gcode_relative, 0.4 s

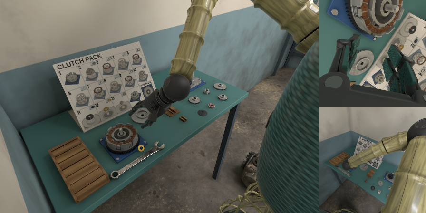R 616 110 94, 63 13 -77, 75 15 64, 57. Base. Camera 179 522 597, 50 -62 -60, -78 -63 -1

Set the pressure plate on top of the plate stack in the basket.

G91 G1 X44.4 Y-47.1 Z-11.7 A-5.5 B24.9 C-1.7 S72.2
